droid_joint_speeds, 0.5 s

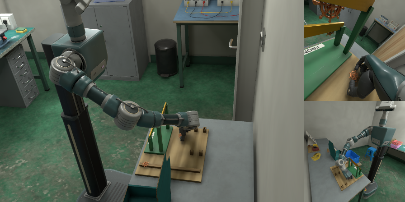R joints 62 6 -96 50 115 -64 -81, 481 99 797, -15 -7 -99, -42 91 0, 19, tips 17 22 107, 18 68 108, 6 44 68, -10 40 61, -21 39 55. Torso joints 783. Base. Camera 956 -1072 1938, -38 72 -58, 91 40 -10

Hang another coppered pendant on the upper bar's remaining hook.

[0.44, 0.35, -0.08, 0.90, -0.16, 0.15, 0.34, 0.96, -0.002, -0.022, 0.009, -0.005, 0.020, 0.011, 0.000, 0.002, -0.007, 0.000, 0.002, -0.008, -0.002, 0.003, -0.007, -0.003, 0.000, 0.000, 0.000]
